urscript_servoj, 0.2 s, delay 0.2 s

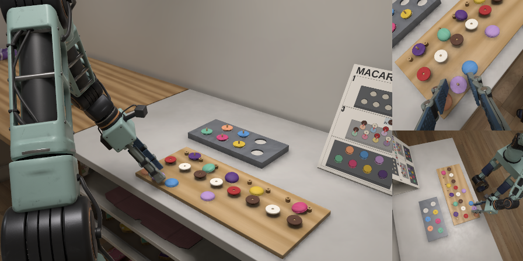R joints -41 36 -5 104 -43 47 -61, 522 174 841, 35 -42 -84, -78 -63 -1, 43. Torso joints 275. Camera -259 -383 1421, 78 43 -44, 47 -88 -3
servoj([-0.7095, 0.6277, -0.0935, 1.8148, -0.7491, 0.8194, -1.0580])
rq_move(175)
set_torso([0.275])

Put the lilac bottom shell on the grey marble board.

rq_move(205)
